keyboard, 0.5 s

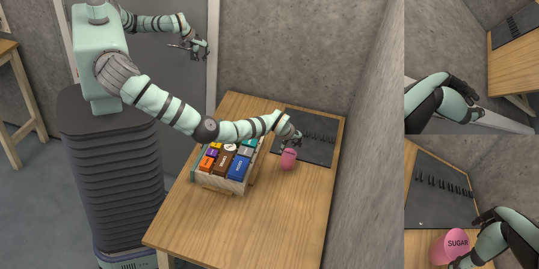R 352 1041 1058, 0 100 0, 91 0 41, 50, tips 13 -3 105, 13 82 105, 5 36 62. L 1 917 1506, 0 100 0, -97 0 -25, 13, tips 13 -26 105, 18 -52 106, 3 -52 105. Base. Camera 1136, 0 68 74, 100 -1 0

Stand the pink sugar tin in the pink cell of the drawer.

R> f24 x6 thumb 0 5 0 index 0 -5 0
